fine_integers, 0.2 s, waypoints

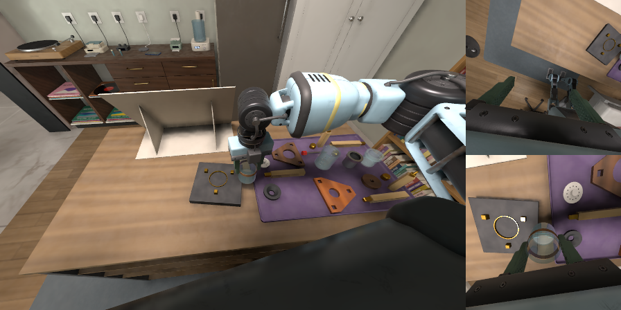R 460 -139 108, -1 -1 -100, -5 -100 1, 58. L 330 300 383, 0 0 -100, 0 -100 0, 110. Base. Camera 197 -20 504, 62 -17 -76, -26 -97 0
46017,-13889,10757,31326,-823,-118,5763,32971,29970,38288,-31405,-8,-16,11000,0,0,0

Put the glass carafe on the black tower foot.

49128,-5695,11087,31439,-33,-6,4769,32912,29974,38318,-31410,-5,3,11000,-83,-9,-5
